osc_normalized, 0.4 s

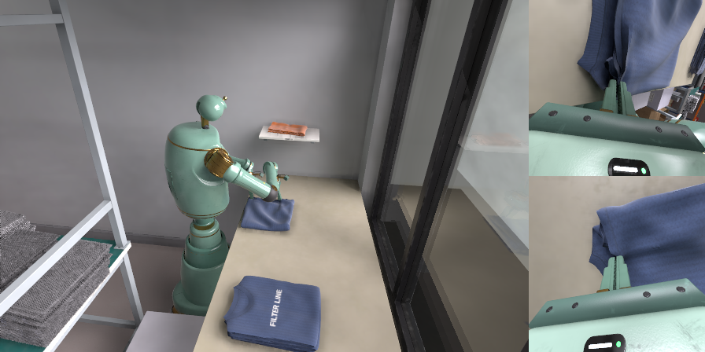R 475 -45 844, 24 -18 -95, -53 -85 2, 2. L 325 45 834, -10 -66 -75, -46 -63 62, 5. Base. Camera -289 -1525 1877, 36 81 -47, 91 -40 1

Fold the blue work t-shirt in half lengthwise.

[-0.001, -0.005, -0.015, 0.000, 0.000, 0.000, 1.00, 0.010, -0.002, 0.006, 0.000, 0.000, 0.000, 0.96, 0.000, 0.000, 0.000]
